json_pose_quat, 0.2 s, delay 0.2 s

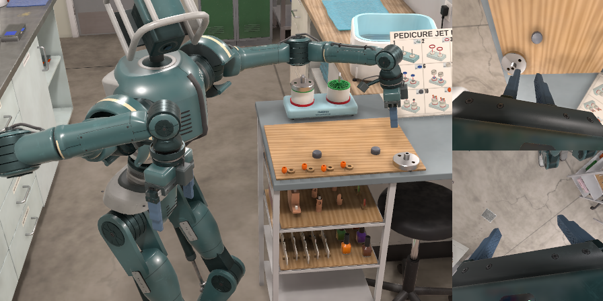R 299 -376 291, 0 0 -100, 0 100 0, 110. L 564 447 134, 16 4 -99, -25 97 0, 28. Base. Camera 873 -1181 1040, -41 74 -53, 89 46 -4
{"right": {"position": [0.299, -0.376, 0.291], "rotation": [0.000, 0.000, -1.000, 0.001], "gripper": 0.110}, "left": {"position": [0.564, 0.447, 0.134], "rotation": [0.084, -0.127, 0.988, 0.010], "gripper": 0.028}, "base": [0.000, 0.000, 0.000]}

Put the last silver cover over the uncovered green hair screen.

{"left": {"position": [0.615, 0.423, 0.090], "rotation": [0.097, -0.260, 0.960, 0.026]}}
